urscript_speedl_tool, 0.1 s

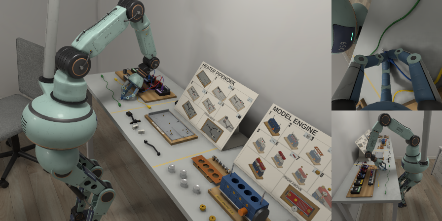R -165 789 1556, -55 75 -36, 64 66 40, 3, tips 0 -5 143, 12 4 145, -11 3 145. Base. Camera 807, 5 48 87, 100 -9 0

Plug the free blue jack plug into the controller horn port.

speedl(in_tool([-0.006, -0.042, -0.051, 0.00, 0.00, 0.00]), a=5)
rq_move(255)
set_thumb([0.000, 0.000, 0.000])
set_index([0.000, 0.000, 0.000])
set_middle([0.000, 0.000, 0.000])
set_base([0.000, 0.000, 0.00])
